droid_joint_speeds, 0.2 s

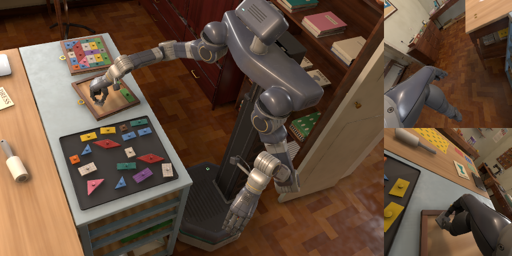R joints 67 57 -78 92 32 -72 43, 545 -367 79, 1 0 -100, 92 -38 1, 2, tips 15 35 124, 16 60 125, 7 44 65, -10 42 58, -21 41 52. L joints 107 38 -61 132 39 -104 16, 309 420 170, 0 0 -100, -87 -50 0, 96, tips 15 12 123, 21 -106 124, 4 -106 125, -13 -107 122, -28 -104 102. Torso joints 617. Base. Camera 848 786 1296, -39 -52 -75, -88 46 14

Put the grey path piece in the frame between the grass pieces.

[0.58, -0.19, -0.13, 0.45, -0.34, -0.35, 0.42, 0.99, 0.000, 0.000, 0.000, 0.000, 0.000, 0.000, 0.000, 0.000, 0.000, 0.000, 0.000, 0.000, 0.000, 0.000, 0.000, -0.01, 0.01, 0.01, 0.00, 0.01, -0.01, 0.01, 0.00, 0.000, 0.000, 0.000, 0.000, 0.000, 0.000, 0.000, 0.000, 0.000, 0.000, 0.000, 0.000, 0.000, 0.000, 0.000, -0.003, 0.000, 0.000, 0.00]
